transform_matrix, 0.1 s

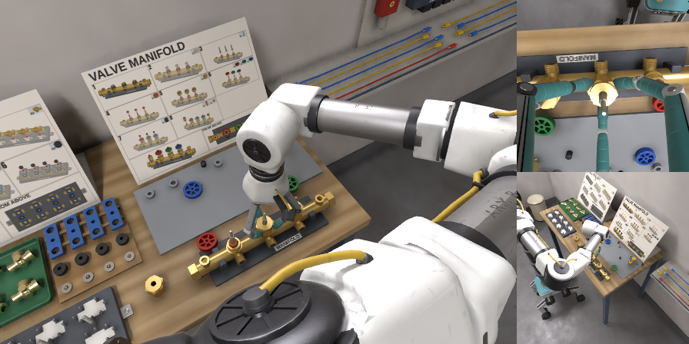R 349 -324 70, 1 3 -100, 43 90 3, 31, tips 0 -22 198, 19 11 199, -19 11 199. Base. Camera 10 -193 769, 55 -20 -81, -38 -92 -3
matrix: -0.901 0.434 0.008 0.349 0.434 0.900 0.033 -0.324 0.008 0.033 -0.999 0.070; gripper: 0.031; thumb: 0.000 -0.022 0.198; index: 0.019 0.011 0.199; middle: -0.019 0.011 0.199
base: 0.000 0.000 0.000

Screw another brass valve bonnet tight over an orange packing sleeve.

matrix: -0.800 0.600 0.006 0.349 0.600 0.799 0.037 -0.324 0.018 0.033 -0.999 0.069; thumb: 0.000 -0.023 0.198; index: 0.020 0.012 0.199; middle: -0.019 0.012 0.199
